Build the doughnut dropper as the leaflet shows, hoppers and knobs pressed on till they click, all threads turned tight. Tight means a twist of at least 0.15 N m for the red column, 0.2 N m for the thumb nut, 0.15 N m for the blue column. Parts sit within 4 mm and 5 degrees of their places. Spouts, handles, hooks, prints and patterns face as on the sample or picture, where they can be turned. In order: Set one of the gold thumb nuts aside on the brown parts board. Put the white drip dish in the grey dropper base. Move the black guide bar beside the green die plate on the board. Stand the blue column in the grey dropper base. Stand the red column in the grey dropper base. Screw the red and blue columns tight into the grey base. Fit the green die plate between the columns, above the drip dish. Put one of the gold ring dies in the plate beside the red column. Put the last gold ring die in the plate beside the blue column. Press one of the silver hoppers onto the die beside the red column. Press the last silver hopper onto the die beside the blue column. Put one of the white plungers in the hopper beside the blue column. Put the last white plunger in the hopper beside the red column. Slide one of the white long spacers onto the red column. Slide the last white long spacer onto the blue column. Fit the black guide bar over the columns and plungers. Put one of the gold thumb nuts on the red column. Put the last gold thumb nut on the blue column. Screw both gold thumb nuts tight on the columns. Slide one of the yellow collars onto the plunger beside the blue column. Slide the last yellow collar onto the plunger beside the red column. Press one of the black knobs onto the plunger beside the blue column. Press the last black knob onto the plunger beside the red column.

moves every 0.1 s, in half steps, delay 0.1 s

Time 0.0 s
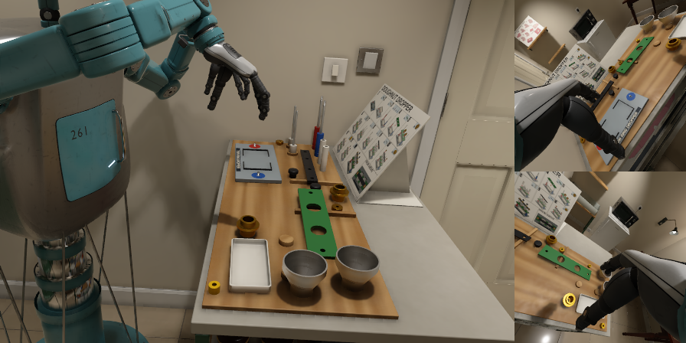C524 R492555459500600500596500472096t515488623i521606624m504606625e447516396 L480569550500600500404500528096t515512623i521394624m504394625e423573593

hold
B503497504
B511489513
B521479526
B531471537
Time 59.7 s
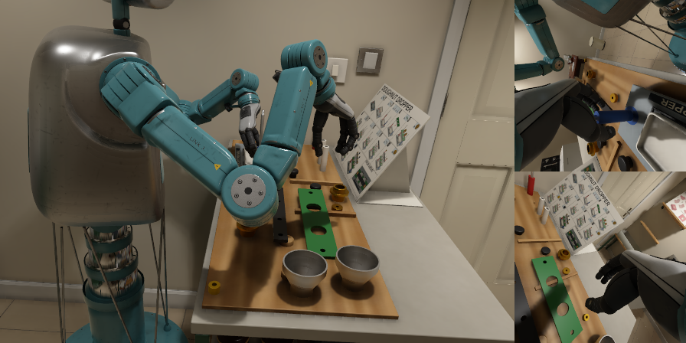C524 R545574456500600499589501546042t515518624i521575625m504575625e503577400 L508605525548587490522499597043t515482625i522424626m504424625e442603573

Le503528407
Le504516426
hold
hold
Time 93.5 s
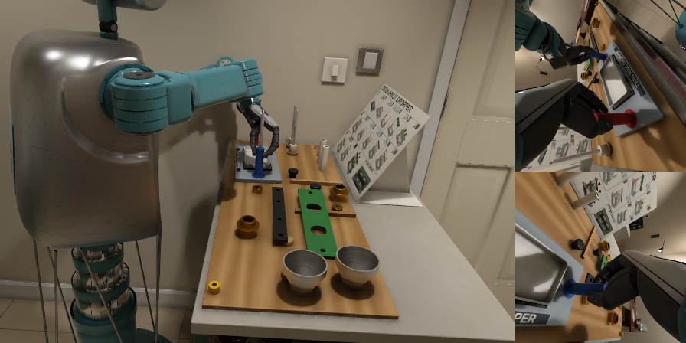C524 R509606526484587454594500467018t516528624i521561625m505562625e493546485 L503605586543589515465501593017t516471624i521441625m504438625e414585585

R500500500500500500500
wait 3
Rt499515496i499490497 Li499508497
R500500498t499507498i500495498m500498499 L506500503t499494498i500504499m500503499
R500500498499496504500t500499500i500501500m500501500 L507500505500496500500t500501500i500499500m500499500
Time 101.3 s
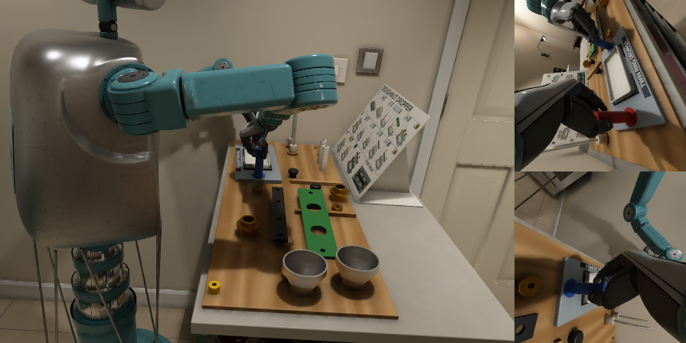C524 R507606524530588537423500563018t516530624i521562626m505563625e526533428 L504605586539589524448500586018t516470624i522438625m504438625e412588584

Rt500508498i500494498m500497499 Lt499492498i499505499m500503499
R502498500500498498500t500501500i500499500m500499500 Lt500499500i500501500m500501500
R504498501500496498500t500499500i500501500m500501500 L502500500500496502500t500501500i500499500m500499500
R504500501500488500500t500498500i500502500m500502500 L502500500500488500500t500501500i500498500m500498500
R504500499500482500500t500498500i500502500m500502500 L504502499500464500500t500502500i500498500m500498500
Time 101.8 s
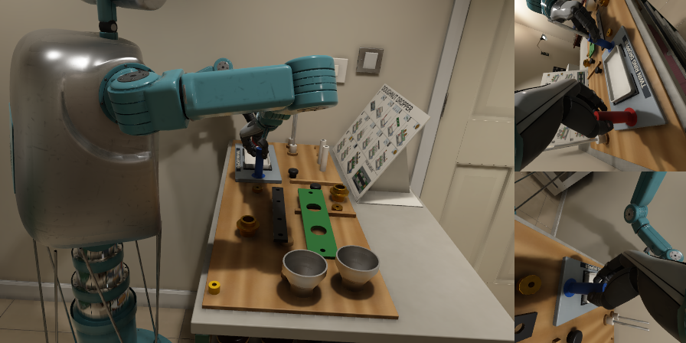C524 R508605524530588538421500561021t516528624i521564626m504564626e526534428 L504605586538589524446500584021t517472625i522436625m504437626e412588584

R502502498500478500500t500497500i500502500m500503500 L506502497500426500500t500502500i500497500m500497500
R502500498500472500500t499494500i500507500m500506500 L509502493500398500500t499506500i500493500m500493500e504534470
R503500496500466500500t499496500i499507499 L509500493500388498500t499505500e532536456
R505502497500460500500t499497500i500505500 L510498497500386498500i499496500e560526446
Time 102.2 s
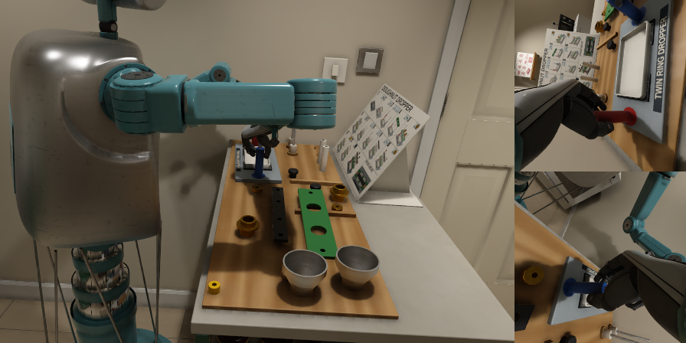C524 R508605524522588543411500546030t516524624i521569626m504569626e527542426 L505606586518589541409499542029t516475624i522431625m504432626e411593580

R504502499500456500500i500501500 L512498502500384500500
R504500501500454500500 L512498504500384500500
R504500501500452500500e495518538 L510500503502384500500
R504500501500450500500 L509500505502384500500
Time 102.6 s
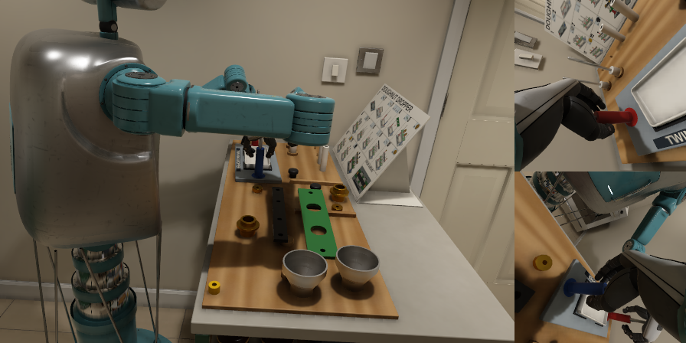C524 R508605523505588548400500510034t515523624i521572626m504571626e527551432 L506605586478589539414500450034t516478624i521429625m504429626e432595565

R504500501500450500500 L507498507502386500500
R504502501500454500500 L505498509502394500500e592436436
R504500501500462500500 L503498506502410502500e578436432
R504500501500468500500 L501500504500426502500e566428442
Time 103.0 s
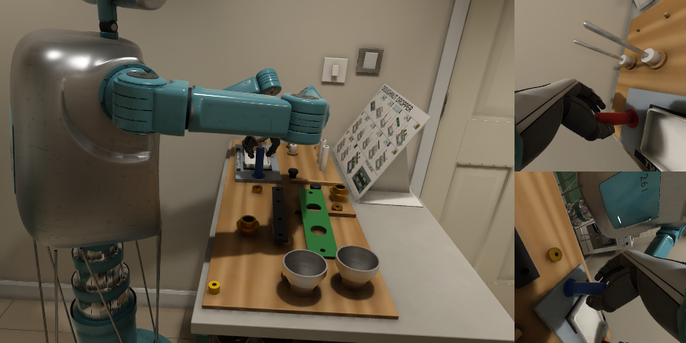C524 R508605524489587548402499479034t515522624i521572626m504571626e525553440 L506605587458589516466501406034t516478624i521429625m504429626e447586554

R502500500500474498500 L500502502500438502500
R500500502500484498500 L498502500500464502500
L498502500500488500500
hold
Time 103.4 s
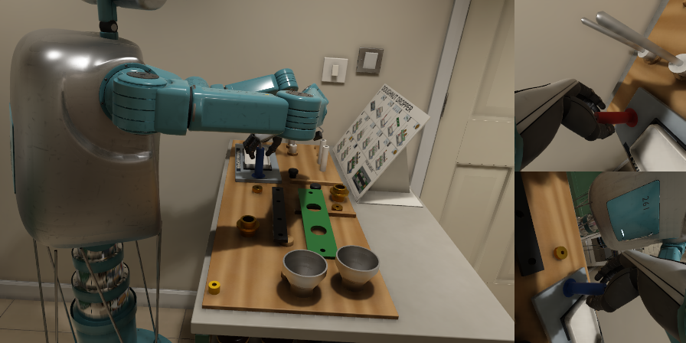C524 R508605524482587546407500464034t515522624i521572626m504571626e523553447 L506605587454589500502501400034t516478624i521429625m504429626e458571547

hold
hold
Rt500504500i500495500m500496500 Lt499495500i500502500m500504500
Rt500505500i500494500m500494500 Lt499494500i500504500m500506500
Rt500505500i500494500 Lt500494500
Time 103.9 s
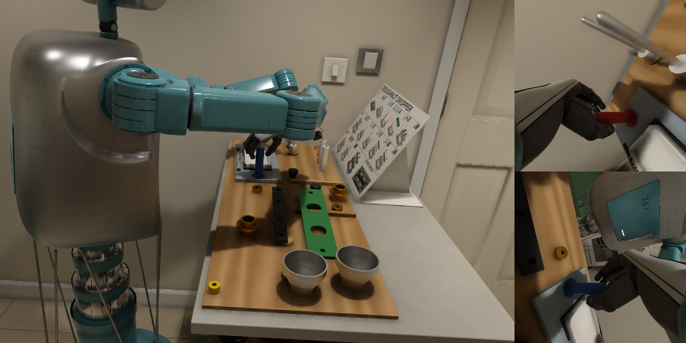C524 R509605524483587545407500464028t515525624i521568626m504568626e523553446 L506605587455589500502501400029t515475625i521430625m504432626e458571547

Rt500505500i500493500m500494500 Lt500495500i500504500m500506500
Rt500504500i500494500m500494500 Lt500500499i500504500m500506500
Rt499500500i500493500m500494500 Lt500501500i500504501m500506500
Rt500503499i500496499m500498499 L500500500i500504500m500506499
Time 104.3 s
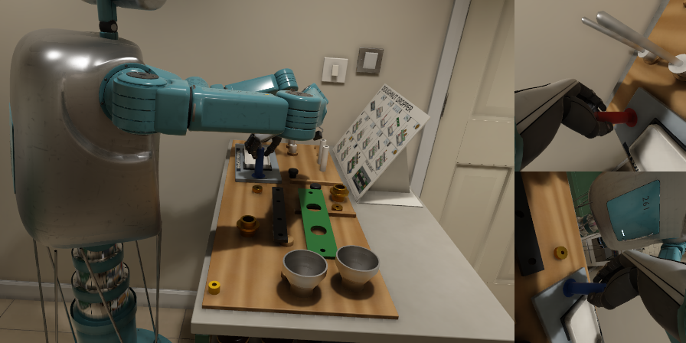C524 R508605523483587545407500464020t515527625i521563626m504563626e523553446 L506605587455589500502501400022t515474624i521435625m504438626e458571547

Rt501510497i499493497m500497498 Li500505500m500501499
Rt501517495i499490496m500496497 Lt500499500i500507500
R502500500t501517495i499489496 Lt500497499i500501499m501502499
Ri499488496m500494497 Lt501491498i500504498m501505499
Rm500494498 Lt501486496i500508496m501507498
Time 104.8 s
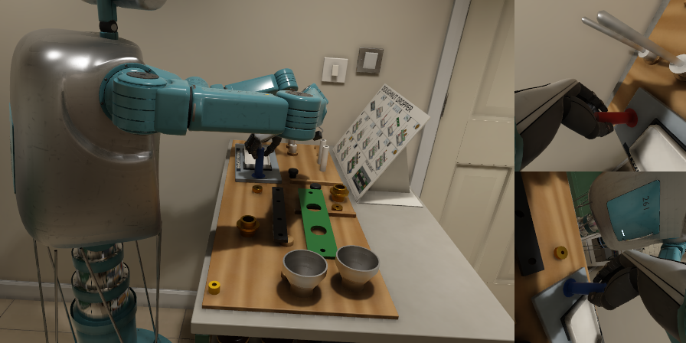C524 R509605524483587545407500464018t515529624i521563626m504562625e523553446 L506605587455589500502501400021t515474624i521438626m504439626e458571547

R500500500500504500500 L502500498500506500500t501488497m500506498
R500500500500516500500 L500500498500530500500i500507498
R500500498500528500500e511492467 L501498496500556500500t501488497i499508497e457576522
R500502498500534500500 L499498494500568500500t501485496i499509497m500507497e443572545
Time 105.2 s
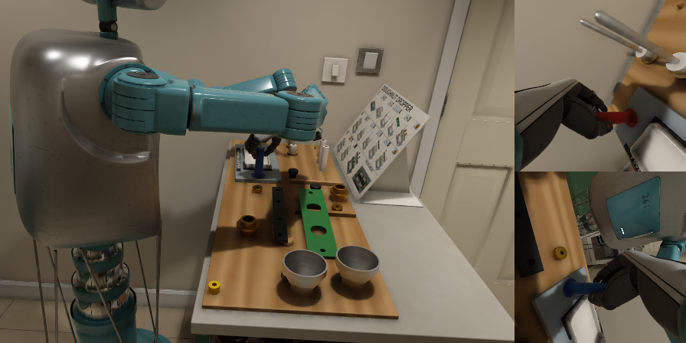C524 R508605524485587546405500469018t515529624i521562626m504562626e523553445 L506605587455589504493501400018t515472624i521439625m504440626e456576547

R498502500500540500500 L499500492500584500500i499510497e430568555
R498500500498550500500 L497502492500602502500t500484496e416568557
R498502500498556500500 L493500491500614502500e405560562
R498502500500556500500 L491500493500618502500e399540571
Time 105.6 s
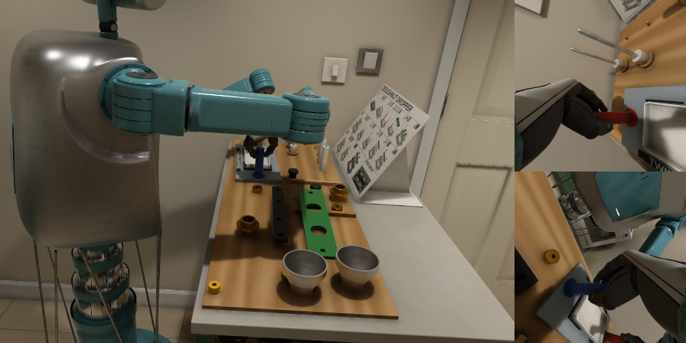C524 R508605523499588548400500498018t515529624i521562626m504562626e526551435 L506605587465589530436501423018t516472624i521439625m503440626e441591557

R498502500500554498500 L488502496498618502500e399522573
R498502502500552498500 L488502498498616502500e404506570
R500502502502546500500 L488502502498616500500e414490565
R500502502502540500500 L487502504498618502500e431474561
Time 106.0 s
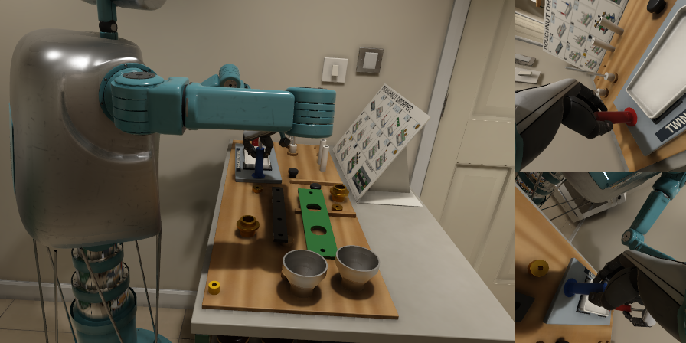C524 R508605524518588544407501537018t515529624i521563626m504562626e527545427 L505605586499589546400499500018t516471624i521438625m503440626e420597572

R502502502500536500500 L489502509498618502500e461464551
R502500502500532500500 L490500511496616501500e495458538
R502500500500522500500 L495498509496582499500e511466522
L499498506498536498500
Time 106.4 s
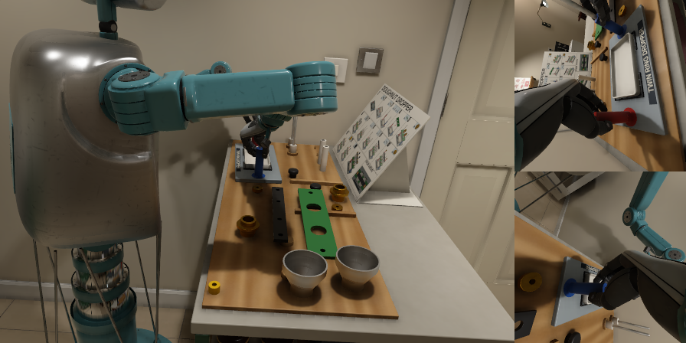C524 R508605524529588538420500560018t515529624i521563626m504562626e526534428 L504605586534589530436499577018t516471624i521438625m503440626e411590583

Lt499487496
Lt499491498i500507498m501506497
Rt502514497i500489497m500495498 Li500506498
Rt501506499i500495499m500498499 L500500502500498502500t499496499i500503499m501503499
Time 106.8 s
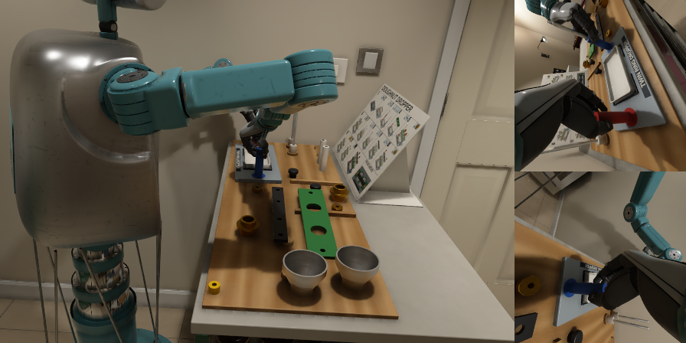C524 R507605524530588537423500563018t515529624i521563626m504562626e526531429 L504605586539589523449500586018t516472624i521438625m503440626e412588584

Rt500499500i499500500m500501500 Lt500499500i499500500m499500500
R504502499498494500500i499501500 L500500502500492500500t500501500i499499500m500499500
R504502499498486500500t500498500i500501500m500501500 L500500500500484500500t500502500i500499500m500498500
R504502499500480500500t500498500i500502500m500502500 L504502499500454500500t500502500i500498500m500498500
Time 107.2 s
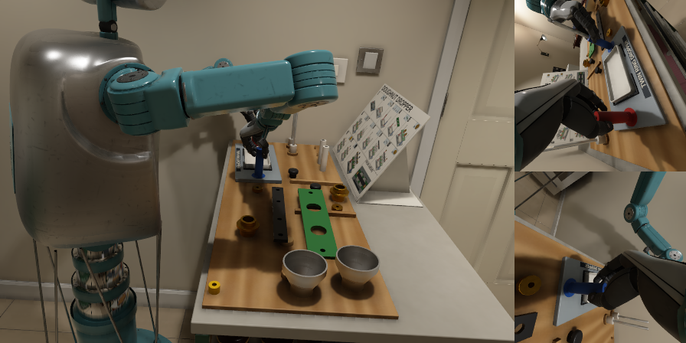C524 R508605524530588538421500562021t515528624i521564626m504564626e526533428 L504605586538589524447500585020t516473625i521436626m503438626e412588584

R504502499500476500500t500496500i500503500m500504500 L507502495500416500500t500504500i500497500m500497500
R504502499500472500500t500494500i500508499m500509499 L509500493500394500500t500506500i500492499m500491499e513536465
R502500498500466500500t500496500m500506499 L511498495500386498500t500503500e543534451
R504500499500460500500i500504499 L512500498500384498500i500496500m501494499e566524442
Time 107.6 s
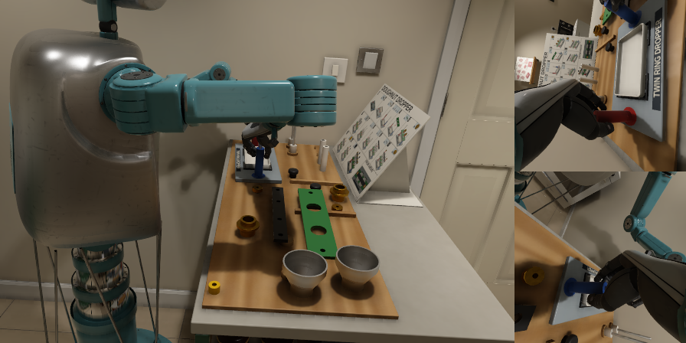C524 R508605524523588542412500547029t515525624i521568626m504568626e527542426 L505606586520589540411499546028t516476624i521433625m503434626e412593580

R504500499500454500500 L512498500502384498500
R504502499500452500500i500499500 L512498504502384500500m501500500
R504502499500450500500 L509500505502386500500
R504500501500450500500e492512543 L509500505502386500500
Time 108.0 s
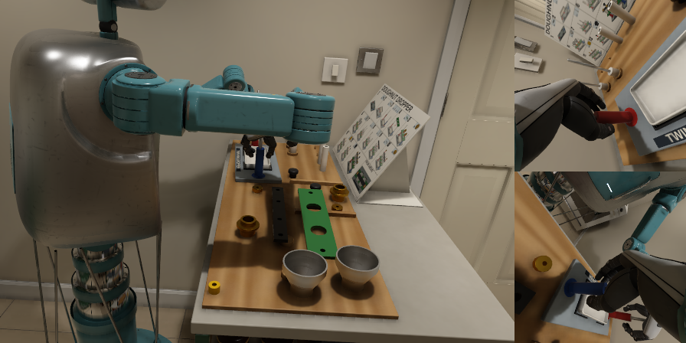C524 R508606523506588547401500512035t515523624i521572625m504572625e526551432 L506605586479589540412500453034t516478624i521429625m504428625e433594564

R506500501500452500500 L507500507500386500500t499500500
R506500503500456500500 L505498507500398500500e588436431
R504500501500464500500 L503498506502416502500e574436433
R502500500500470500500 L501502504500428502500
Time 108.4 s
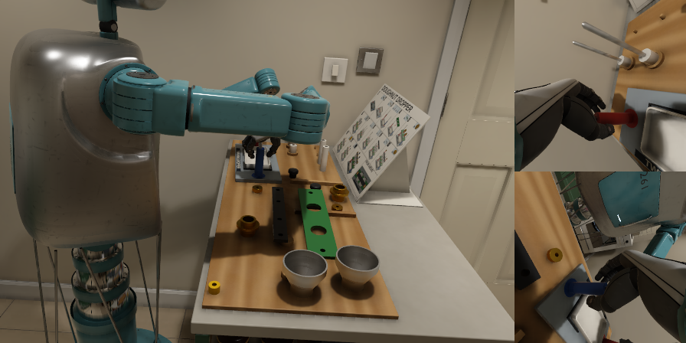C524 R509605523490588547402499481034t515522624i521572625m504572625e525553440 L506605587459590517463501407034t515478624i521429625m504428625e448585553

R502500500500476500500 L500502502500446502500
L498500500500472500500
L498502498500492500500
hold
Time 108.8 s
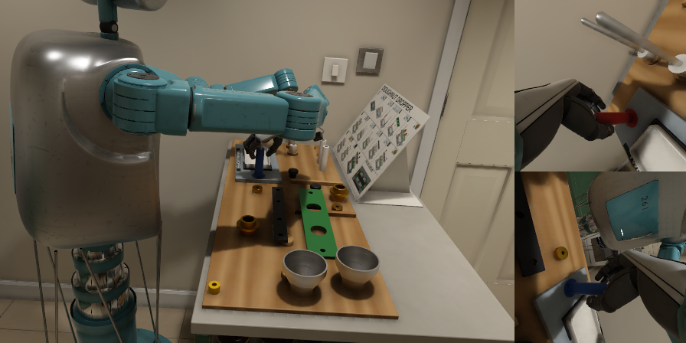C524 R509605523482587545406499465034t515522624i521572625m504572625e523553446 L506605587455589500502501400034t515478624i521429625m504428625e458571547

R500500500
hold
L500500500
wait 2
R500500500500498498500t500495500i500504500m500504500 Lt500505500i500496500m500496500
hold
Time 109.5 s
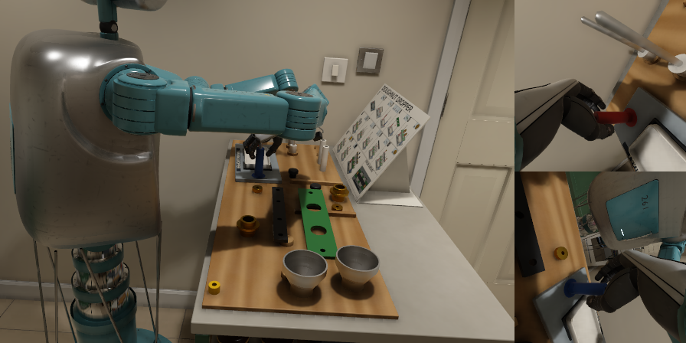C524 R509605523483588545406499465034t515522624i521572625m504572625e523553446 L506605587455589500502501400034t515478624i521429625m504428625e458571547

Li500496500
R500498500 L500498500
R500494500 L500494500e503498492
R500492500 L500492500e503498490
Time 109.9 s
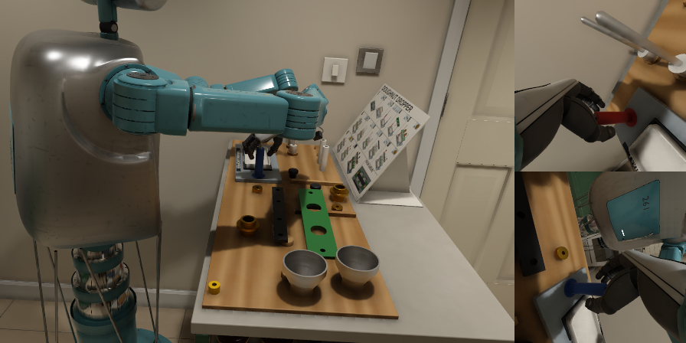C524 R509605523483588545407500464043t515518624i521576625m504576625e523553446 L506605587454589500502501400043t515482624i521424626m504425625e458571547

R500494500 Le501498494
L500498500
hold
hold
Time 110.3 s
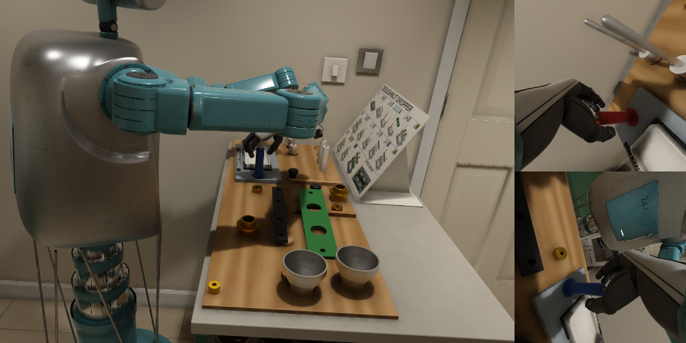C524 R509604523483588545407500464043t515518624i521576625m504576625e523552446 L506604587455589499502500400043t515482624i521424626m504424625e458571546

hold
Re500510498
R498500500e498526498
Re496536499
Re492540501
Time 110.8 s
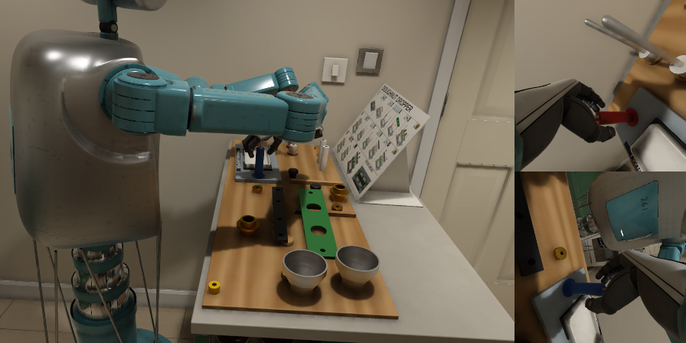C524 R509604523483588545407500464043t515518624i521576625m504576625e523555446 L506604587455589500502501400043t515482624i521424626m504424625e458571546

Re492540503
Re492532503
hold
hold
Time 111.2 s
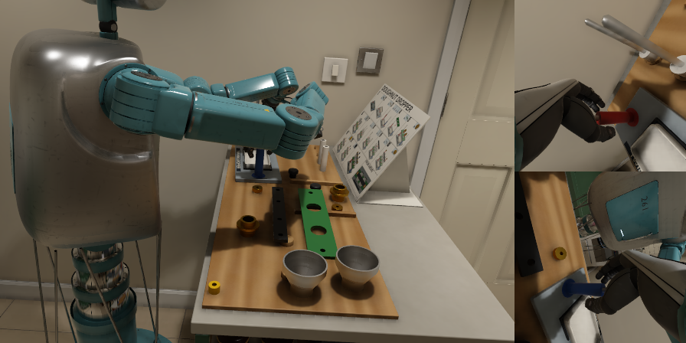C524 R509604523483588545407500464043t515518624i521576625m504576625e521563447 L506604587454589499502501400043t515482624i521424626m504424625e458571546

hold
R502502502t501505500i500496500m501496500 L500504500t500495500i500505500m500504500
R502506502t501504500i500498500m501499500 L500506500i500503500m500501500
R500506500t501509499i500495500m500498500 L500506500t500497500m500502500
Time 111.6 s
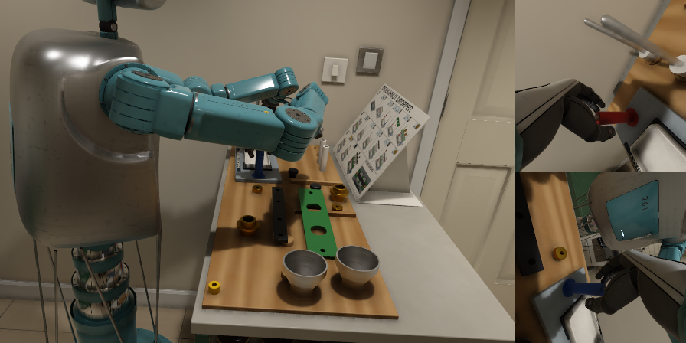C524 R509605524483588545407500464038t515521624i521573625m504573625e521563447 L506605587454589500502501400038t515479624i521427626m504427625e458571546

R498506500t500499500i501500500 L500504500t501496500i500502500m500501500
Rt500505500i500496500m500498500 Lt501491498i500506499m500504499
Rt500498500i500499500 Lt500498500i500502500m500501500
Rt500503500i500497500m500499500 Lt500502500i500499500m500501500
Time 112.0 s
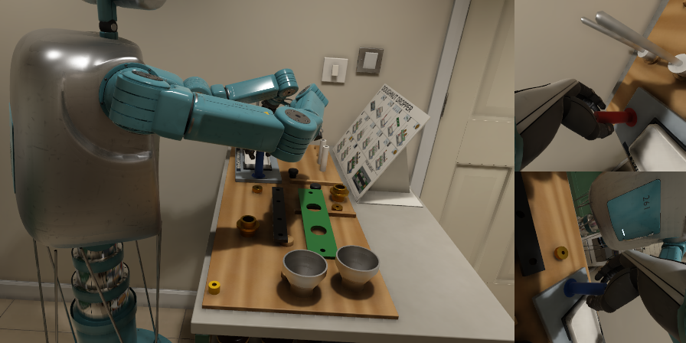C524 R509606524483588545407500464033t515524624i521571625m504573625e521564447 L506605587454589500502501400029t516474624i521431625m504429625e458571546

Rt500498500i500501500m500499500
Rt500501500i500498500m500498500 Lt500499500i500503500m500502500
Rt500503500i500495500m500496500 Lt500496500i500505500m500505500
Ri500495500m500496500
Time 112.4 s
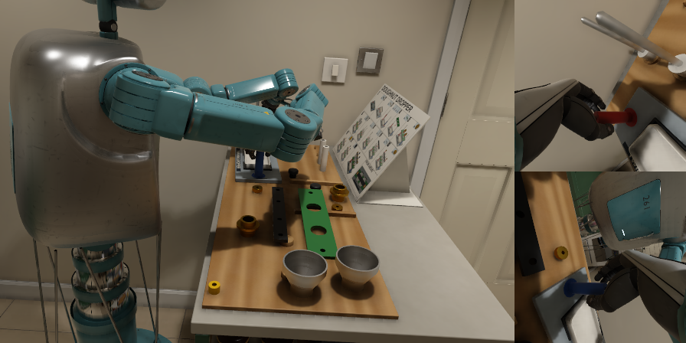C524 R509605524483588545407500464032t515524624i521570625m504571625e521564447 L506605587454589500502501400031t515476624i521430625m504429625e458571546

Ri500495500m500496500 Lt500496500i500505500m500504500
Rt500503500i500495500m500496500 Lt500496500i500505500m500505500
Rt499503500i500495500m500496500 Lt500501500i500505500
Ri500499500m500496500 Lm500505500
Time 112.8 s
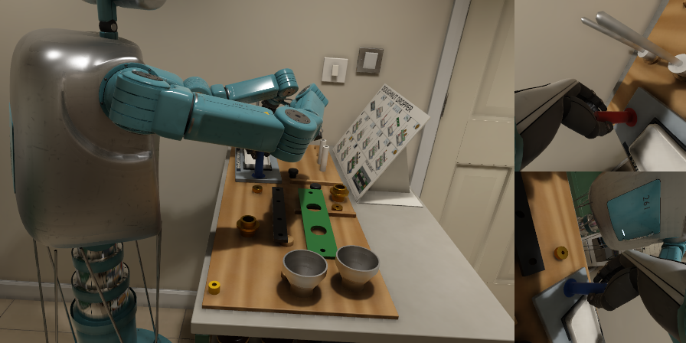C524 R509605524483588545407500464023t516527624i521564626m504566625e521564447 L506605587454589500502501400022t515472624i521436626m504435625e458571546

Rt500498500i500501499m500496500 Li500500499m500505500
Rt500498500m500495500 L500502500t500494499i500504499m500501500
Rt500503499i500495499m500500499 Lt501487497i499508497m500502498
Rt501510498i499491499m500498499
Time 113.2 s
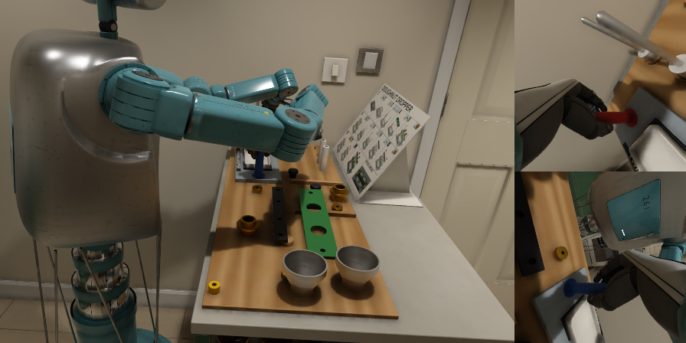C524 R508605524483588545407500464022t515526624i521565625m504563626e521564447 L506605587455589500502501400020t515473624i521437625m504438626e458571546

R502500500t501513497i499490498m500498498 Lm500503498
R500500500502508500500t501511498m500497499 L500500500500506500500i500508498
R496500499502546500500 L500500498500528500500e479548509
R494502499500584498500m500497499 L501498496500552500500e458574527
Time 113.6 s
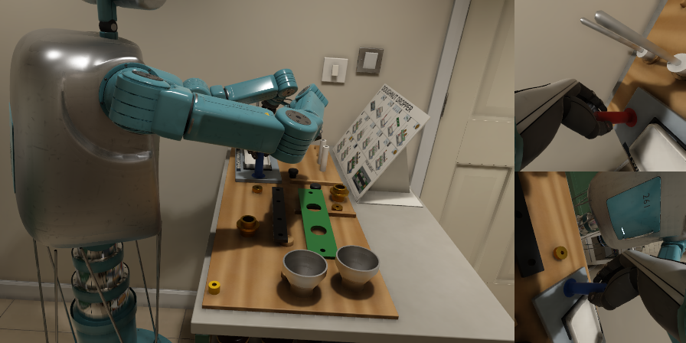C524 R509605524486587546405500470019t515529624i521563626m504563625e521564446 L506605587455589501498500400019t515472624i521438625m504437625e458572546

R492502501500600498500t501512497i500490497m500496499 L499500494500564500500t501488497i500509498e446570543
R492502503500600500500t501514496i500488496m500495498 L499500494500566500500t501485496i499510497m500504499e443556547
R494502503502592502500 L499500494500566502500
R495502503504582501500i499488496e501502466 L497502495500566502500t500485496i499511496
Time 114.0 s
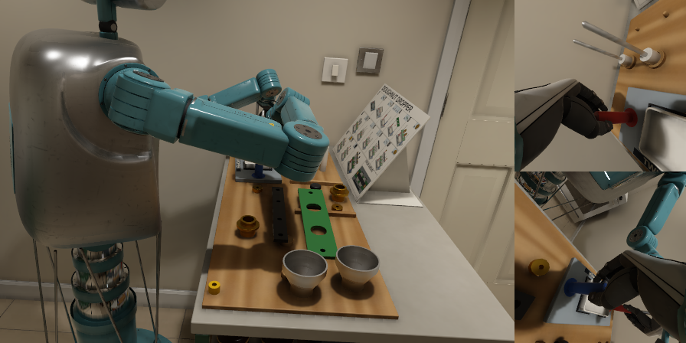C524 R508606524520588543408502539018t515530624i522563625m504563625e525565427 L506605586460589522453501412018t516471624i521438626m504438625e447586553

R495502505502578500500 L497500495500566500500
R495502507502580500500e493526509 L494500497498566500500
R497502508502586500500 L494500497498566502500
R499500510502596500500 L494500497500566502500e444516541
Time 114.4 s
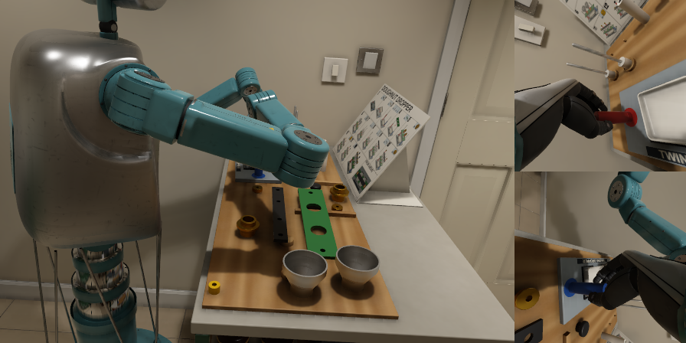C524 R507606524541587526445501584018t515529624i522562625m504563625e524567424 L506605586475589538417501445018t516471624i521438625m504438625e435595560

R500500512502604500500 L494500499500568500500
R502500512502608498500 L494500501498568500500
R505500511502610498500 L494500501498568500500
R507500511500612498500 L494500501498570502500
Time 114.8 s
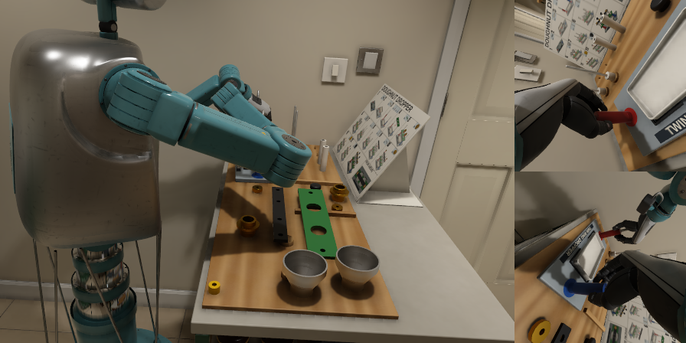C524 R507606525548588491518500598018t515529624i522562625m504562625e519576441 L505605586497589546400500493018t516471624i521438625m504438625e423598569

R507500509500602500500e457478605 L494500503500564502500
R505500507500584500500t503515496i499490497m501497499e488410585 L495500503500554500500
R505500505500572498500e498378570 L495500503498546500500
R508500503500574500500e481386568 L495500505498548500500
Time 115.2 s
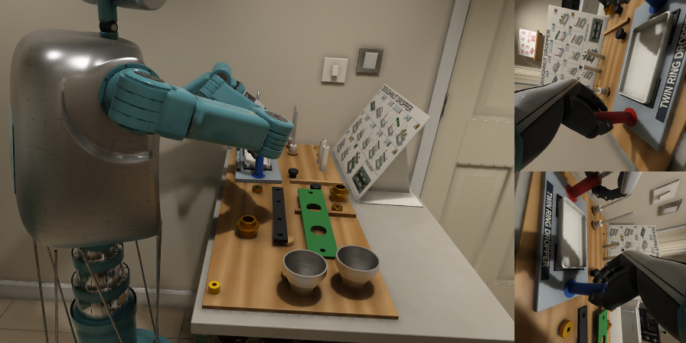C524 R508606526529587461581500558018t514529624i522562625m504562625e510563467 L505605586519589542409500541018t516471624i521438625m504438625e413596577

R510500501500590500500e458404571 L495500505500556502500
R512500500502604500500e442426571 L495500505500564502500
R512500500502606500500e433452564 L495500507498568500500
R510500497502592500500e439476550 L497500508500560500500
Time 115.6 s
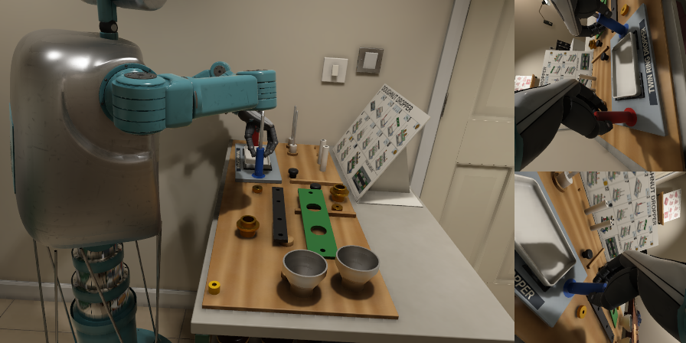C524 R508606526500587451600500500019t515529624i522562625m505562625e503549478 L504605586533589531431500573018t516471624i521438625m504438625e411592581

R506498499502552500500e464492529 L499500504500534500500
R502498500500518500500
R500500500500502500500
hold
